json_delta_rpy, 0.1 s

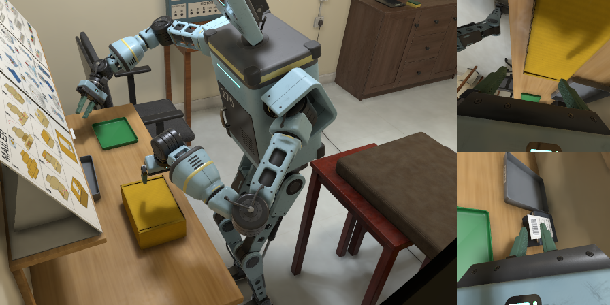R 554 -414 958, 59 65 -48, 63 1 78, 26. L 389 82 974, -3 -42 -91, 100 -1 -2, 106. Base. Camera 685 1110 1883, -37 -71 -61, -90 43 5

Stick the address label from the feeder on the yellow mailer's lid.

{"right": {"position": {"x": 6.3, "y": 7.7, "z": -12.2}, "rotation": {"roll": -0.1, "pitch": -3.3, "yaw": 0.0}}, "left": {"position": {"x": 6.8, "y": 7.9, "z": 0.1}, "rotation": {"roll": -0.6, "pitch": 0.8, "yaw": 0.0}, "grip": 0.83}}
